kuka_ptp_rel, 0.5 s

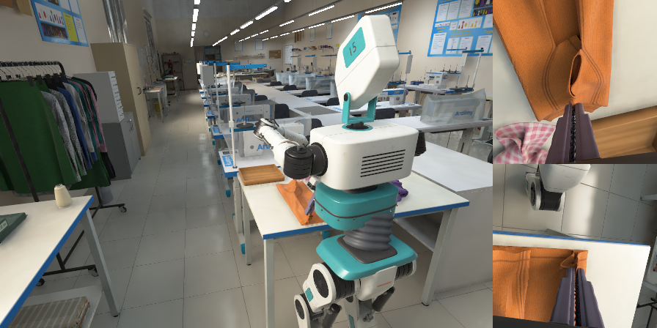R joints 71 23 -103 128 -129 62 -61, 264 62 46, 6 45 -89, 11 88 45, 3. L joints 99 2 -116 84 -107 65 -99, 556 -19 96, 45 5 -89, 11 99 11, 3. Torso joints 353. Base. Camera -691 648 743, 89 -27 -37, -31 -95 -5

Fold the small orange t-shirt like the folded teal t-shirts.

R: PTP_REL {A1 -5.62, A2 9.55, A3 -2.61, A4 2.34, A5 -10.19, A6 -10.31, A7 -2.92}
R: GRIP(5.7)
L: PTP_REL {A1 -6.14, A2 -8.85, A3 -2.90, A4 -8.51, A5 -4.12, A6 -0.81, A7 3.37}
L: GRIP(4.5)
